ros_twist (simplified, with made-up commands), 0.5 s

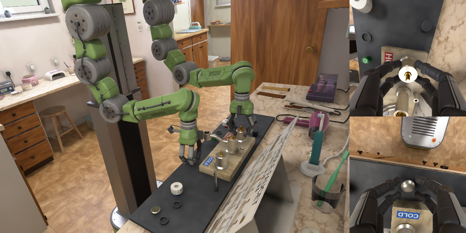R 400 -113 37, 0 0 -100, -16 99 0, 30, tips 18 -22 146, 18 24 146, -18 23 146, -18 -23 146. L 523 99 82, 0 0 -100, 99 12 0, 26, tips 19 22 146, 18 -21 146, -18 -21 146, -18 22 146. Base. Camera 816 -739 593, -54 72 -43, 82 56 -10

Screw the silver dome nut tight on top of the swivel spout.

right_twist: {linear: {x: 0.000, y: 0.000, z: -0.019}, angular: {x: 0.00, y: 0.00, z: 0.00}}
right_gripper: {position: 0.014}
right_thumb: {thumb_x: 0.000, thumb_y: 0.016, thumb_z: 0.000}
right_index: {index_x: 0.000, index_y: -0.011, index_z: 0.000}
right_middle: {middle_x: 0.000, middle_y: -0.014, middle_z: 0.000}
right_ring: {ring_x: 0.000, ring_y: 0.014, ring_z: 0.000}
left_twist: {linear: {x: 0.000, y: 0.000, z: 0.000}, angular: {x: 0.00, y: 0.00, z: 0.00}}
left_gripper: {position: 0.046}
left_thumb: {thumb_x: 0.000, thumb_y: 0.015, thumb_z: 0.001}
left_index: {index_x: 0.000, index_y: -0.017, index_z: 0.001}
left_middle: {middle_x: 0.000, middle_y: -0.017, middle_z: 0.001}
left_ring: {ring_x: 0.000, ring_y: 0.014, ring_z: 0.002}
cmd_vel: {linear: {x: 0.000, y: 0.000}, angular: {z: 0.000}}
